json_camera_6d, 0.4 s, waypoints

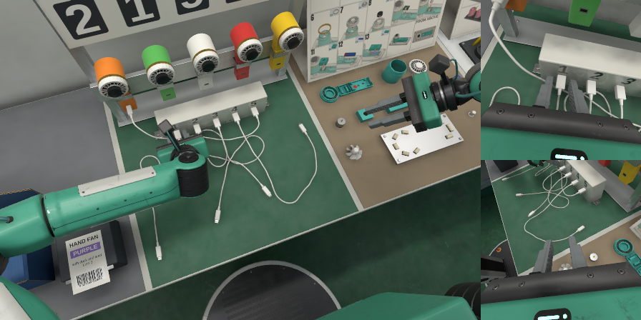R 299 -97 679, -78 24 58, 0 -92 38, 27. L -162 -60 787, -30 -44 85, 93 -32 16, 27. Base. Camera 766, 3 -37 -93
{"right": {"position": [0.299, -0.097, 0.679], "rotation": [-0.622, -0.299, -0.724, 0.002, -0.925, 0.380], "gripper": 0.027}, "left": {"position": [-0.162, -0.060, 0.787], "rotation": [-0.201, -0.840, -0.505, 0.934, -0.320, 0.161], "gripper": 0.027}, "base": [0.000, 0.000, 0.000]}

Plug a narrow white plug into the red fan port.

{"right": {"position": [0.274, -0.087, 0.678], "rotation": [-0.619, -0.253, -0.743, -0.078, -0.922, 0.379], "gripper": 0.023}, "left": {"position": [-0.162, -0.054, 0.763], "rotation": [-0.182, -0.856, -0.483, 0.946, -0.286, 0.150], "gripper": 0.027}, "base": [0.000, 0.000, 0.000]}
